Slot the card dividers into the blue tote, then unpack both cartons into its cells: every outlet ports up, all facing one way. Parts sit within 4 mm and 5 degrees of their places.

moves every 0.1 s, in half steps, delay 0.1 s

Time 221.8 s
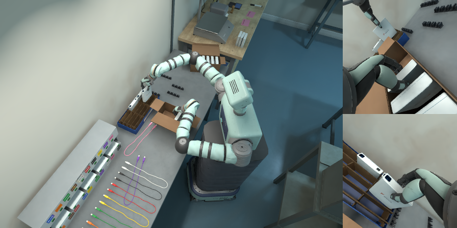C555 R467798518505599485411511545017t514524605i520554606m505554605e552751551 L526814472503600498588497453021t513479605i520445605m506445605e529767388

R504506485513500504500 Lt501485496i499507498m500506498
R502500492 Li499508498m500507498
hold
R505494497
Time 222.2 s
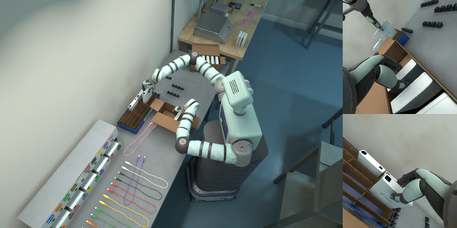C555 R468801516501600494411504546018t514524605i520554606m505554605e551752550 L526814472503600498588497453018t513476604i520445605m505445605e529767388

Lt501486496
hold
Rt500517495m500495498
hold
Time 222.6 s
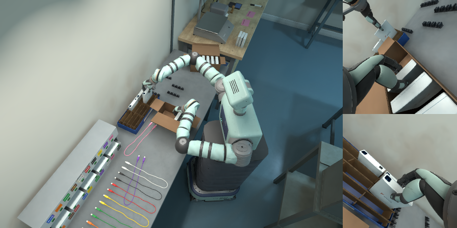C555 R469801516501600494411504546018t514524605i520554606m505554605e551752550 L526814472502600498588497453018t513476604i520446605m505446605e529767388

hold
L501498496
hold
hold
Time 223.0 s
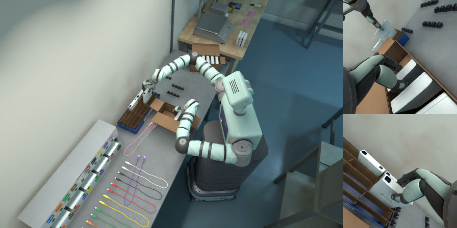C555 R469801516501600494411504546018t512524605i520554606m506555605e551752550 L526814472502600498588497453018t513476604i520446605m505446605e529767388

hold
R503506497502502501500t503516495m499493498 L503484497
R503518497 L503468497
R504528495504502501500 L502446499
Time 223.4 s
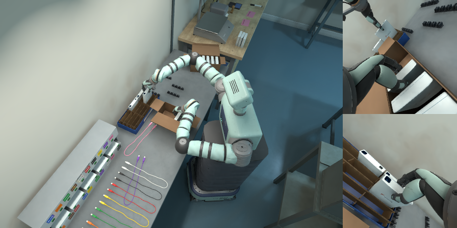C555 R469802516501600494411503546018t512524605i520554606m506555605e551752550 L526813472503600498588497453018t513476604i520446605m505446605e529767388

R504536493504504501500 L502426499
R504538495504504501500 L502414499
R504534495503502503500 L503408497
R503524497501502502500 L500412494502500499500
